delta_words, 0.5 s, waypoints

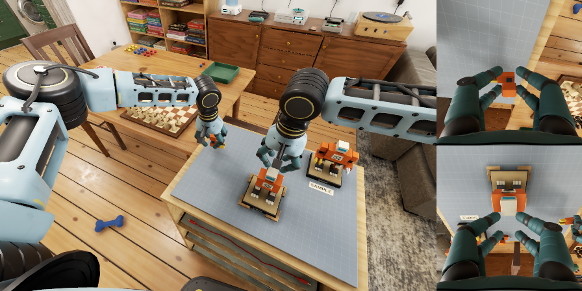R 157 394 290, 6 99 12, -90 0 44, 23, tips 18 -22 131, 19 18 130, -19 18 130, -19 -18 131. L -24 484 446, 4 99 14, -96 0 29, 20, tips 18 18 131, 19 -18 131, -19 -19 131, -19 19 131. Base. Camera 575, 0 75 66, 100 0 0

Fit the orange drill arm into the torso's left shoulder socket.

R right 65 down 12 away 87 tipaway 7 cw 4 tipright 4 open 23t500490501i500514501m500513500r500487501 L right 51 up 55 near 77 cw 54 tipleft 1 open 1t500500500i500500500m500513496r500487496 B500500500
